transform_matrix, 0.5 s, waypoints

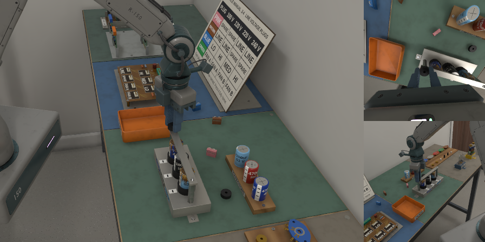R 511 137 967, -1 0 -100, 70 -71 -1, 23. Base. Camera 620 -697 1592, -8 80 -59, 99 14 4
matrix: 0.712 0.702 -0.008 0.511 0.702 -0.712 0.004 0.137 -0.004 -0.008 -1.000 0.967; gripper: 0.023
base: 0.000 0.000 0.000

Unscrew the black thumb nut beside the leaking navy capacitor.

matrix: 0.471 0.882 -0.009 0.512 0.882 -0.471 0.001 0.137 -0.004 -0.008 -1.000 0.967; gripper: 0.012
